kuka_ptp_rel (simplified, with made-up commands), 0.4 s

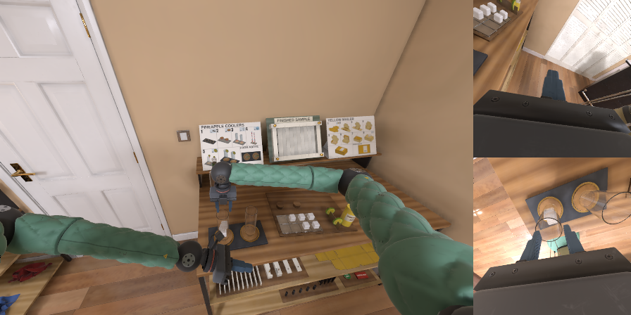R joints 69 39 -81 117 73 -93 85, 654 -77 221, 0 0 -100, -15 -99 0, 45. L joints 77 35 -118 130 -76 2 -28, 406 -122 192, -23 -91 -34, -94 12 31, 0. Torso joints 859. Base. Camera 153 -20 801, 83 -19 -52, -22 -97 0

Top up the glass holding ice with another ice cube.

R: PTP_REL {A1 0.70, A2 7.42, A3 0.64, A4 -2.08, A5 1.74, A6 2.30, A7 -9.03}
L: PTP_REL {A1 -0.09, A2 0.06, A3 0.10, A4 0.00, A5 0.00, A6 0.09, A7 -0.04}
L: GRIP(0.3)
